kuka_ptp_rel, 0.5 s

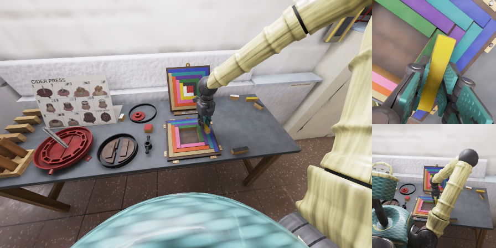R joints 139 25 24 121 -57 -43 36, 619 -177 807, -2 -2 -100, 30 -95 1, 21. Torso joints 499. Base. Camera 129 -11 1347, 68 -9 -73, -13 -99 0

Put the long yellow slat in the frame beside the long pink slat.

PTP_REL {A1 -1.06, A2 -11.61, A3 3.35, A4 0.25, A5 6.70, A6 6.49, A7 20.57}
GRIP(13.2)
